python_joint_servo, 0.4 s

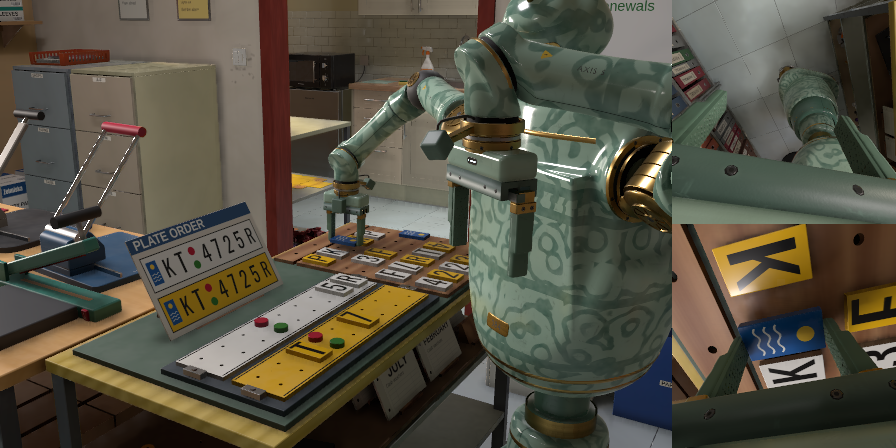R joints 54 111 -103 75 -68 54 78, 107 -733 51, 2 0 -100, -57 82 -1, 75. L joints 138 59 -107 119 160 -121 100, 364 266 357, 0 0 -100, 0 -100 0, 110. Torso joints 374. Base. Camera 839 952 629, -37 -89 -28, -92 39 -1
right.servo_j([0.950, 1.932, -1.802, 1.306, -1.180, 0.946, 1.364])
right.gripper.move(0.075)
left.servo_j([2.414, 1.029, -1.868, 2.074, 2.792, -2.107, 1.742])
left.gripper.move(0.110)
torso.move(0.374)
base.move(0.000, 0.000, 0.000)

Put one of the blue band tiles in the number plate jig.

right.servo_j([0.872, 2.028, -1.630, 1.616, -1.383, 0.929, 1.376])
right.gripper.move(0.065)
left.servo_j([2.413, 1.029, -1.868, 2.074, 2.791, -2.106, 1.742])
